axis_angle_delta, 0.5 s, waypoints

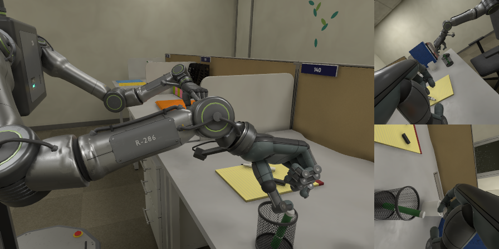R 694 -756 149, 27 -57 -78, 94 32 9, 22, tips 20 28 128, 20 83 130, 8 52 88, -12 48 79, -25 46 71. L 714 -142 171, 0 -42 -91, -8 90 -42, 27, tips 19 -25 128, 20 -87 129, 8 -52 88, -12 -48 78, -25 -47 71. Camera 347 -1085 437, 32 90 -29, 94 -34 -1

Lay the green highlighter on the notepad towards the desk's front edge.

right position: 0.0 0.9 -2.3; gripper: 1.9; thumb: 0.0 0.1 0.0; index: 0.0 -0.1 0.0; middle: -0.1 0.0 0.0; ring: 0.0 0.0 -0.1; little: 0.0 0.1 0.0
left position: 0.0 0.0 0.0; thumb: 0.0 0.0 0.0; index: -0.1 0.0 0.0; middle: 0.0 0.0 0.0; ring: 0.0 0.0 0.0; little: -0.1 0.0 0.0
